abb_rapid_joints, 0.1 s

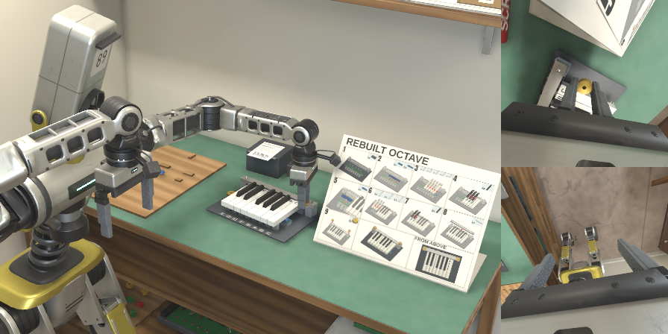R joints 140 35 -99 106 -46 98 -109, 322 -113 341, 0 0 -100, 0 -100 0, 110. L joints 36 84 -34 86 86 -89 9, 385 541 76, 5 -1 -100, 17 -99 2, 23. Torso joints 407. Base. Camera 1093 -970 1033, -45 77 -46, 86 51 2
T_ROB_R: MoveAbsJ [139.6,34.8,-98.7,105.8,-45.6,98.5,-108.7], vmax, fine, tool0;
T_ROB_R: g_MoveTo 110.0;
T_ROB_L: MoveAbsJ [35.5,84.4,-33.7,85.9,85.8,-88.7,8.7], vmax, fine, tool0;
T_ROB_L: g_MoveTo 23.2;
Set_torso [406.9];
Set_base [0.0,0.0,0.0];

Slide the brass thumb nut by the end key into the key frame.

T_ROB_L: MoveAbsJ [32.8,84.3,-35.0,91.3,85.7,-85.5,11.7], vmax, fine, tool0;
T_ROB_L: g_MoveTo 0.0;
Set_base [0.1,0.0,0.0];
